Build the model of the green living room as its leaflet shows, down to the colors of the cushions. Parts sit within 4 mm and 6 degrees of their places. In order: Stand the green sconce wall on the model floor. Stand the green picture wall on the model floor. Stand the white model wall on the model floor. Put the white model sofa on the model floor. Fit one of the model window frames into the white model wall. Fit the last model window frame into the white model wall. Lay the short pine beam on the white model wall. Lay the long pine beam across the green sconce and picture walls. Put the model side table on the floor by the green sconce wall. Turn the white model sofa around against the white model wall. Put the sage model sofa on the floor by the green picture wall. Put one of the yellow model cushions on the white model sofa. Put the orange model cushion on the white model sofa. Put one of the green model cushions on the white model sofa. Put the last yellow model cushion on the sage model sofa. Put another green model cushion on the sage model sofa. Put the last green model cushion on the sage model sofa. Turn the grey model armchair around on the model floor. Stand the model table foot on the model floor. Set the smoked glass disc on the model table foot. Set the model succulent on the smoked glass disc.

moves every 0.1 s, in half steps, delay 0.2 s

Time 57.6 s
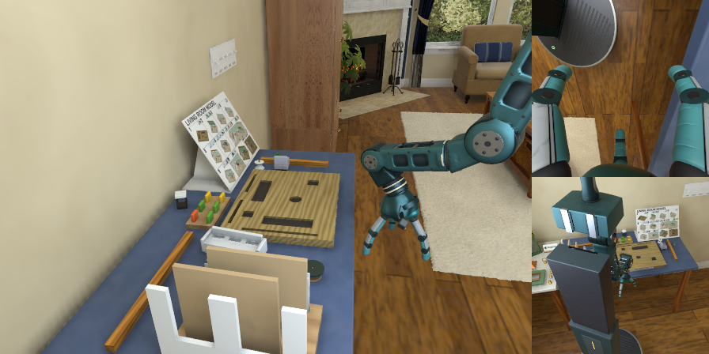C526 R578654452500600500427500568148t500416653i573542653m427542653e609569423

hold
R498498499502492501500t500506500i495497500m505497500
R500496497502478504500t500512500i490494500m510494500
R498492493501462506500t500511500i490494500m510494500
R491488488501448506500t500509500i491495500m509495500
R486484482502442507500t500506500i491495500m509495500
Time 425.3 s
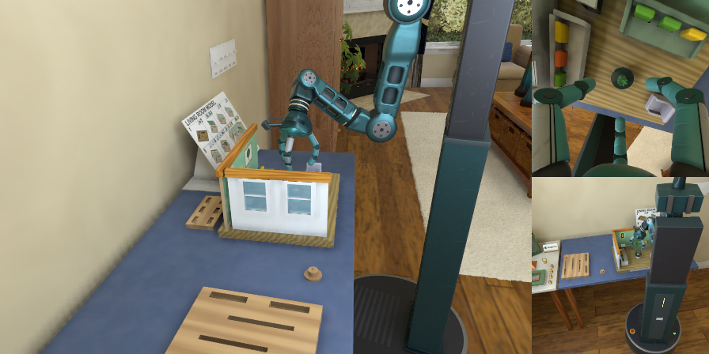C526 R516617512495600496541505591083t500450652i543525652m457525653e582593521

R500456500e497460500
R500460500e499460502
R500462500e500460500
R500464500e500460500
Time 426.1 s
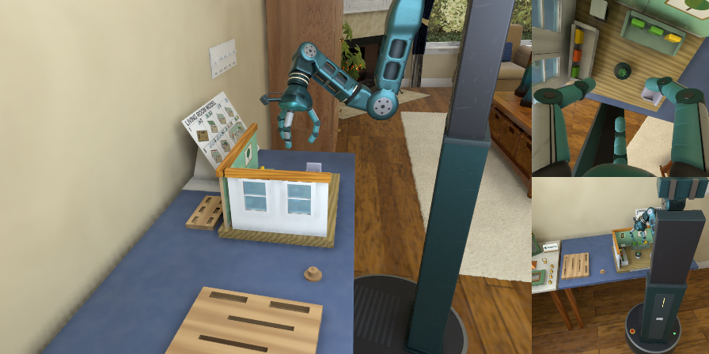C526 R516598512495600496541505591083t500450652i543525652m457525653e581576521

R500498500
hold
hold
hold
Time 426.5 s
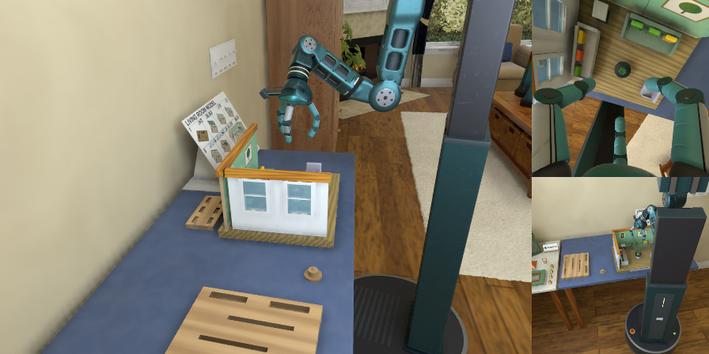C526 R516594512495600496541505591083t500450652i543525652m457525653e582570521

hold
hold
hold
hold
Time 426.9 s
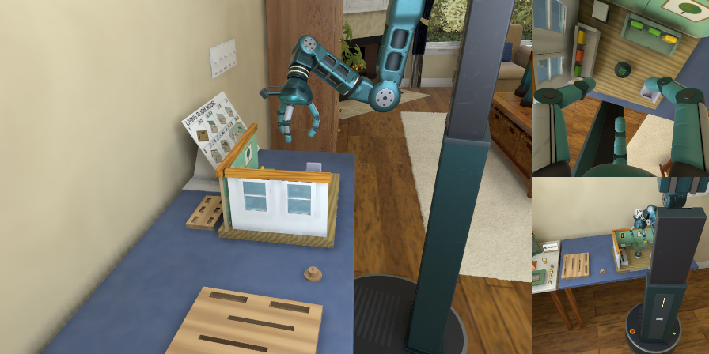C526 R516594512495600496541505591083t500450652i543525652m457525653e582571521

hold
hold
hold
hold
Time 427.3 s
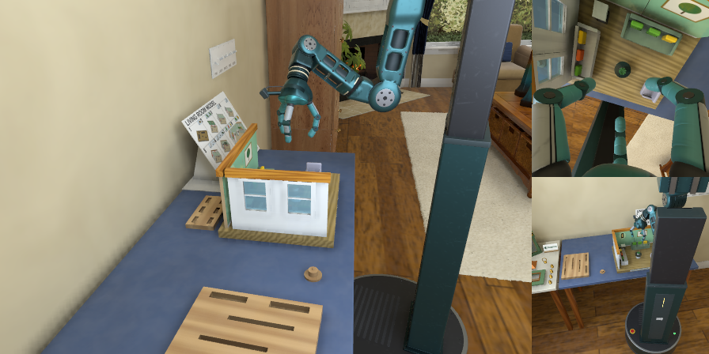C526 R516594512495600496541505591083t500450652i543525652m457525653e582571521

done
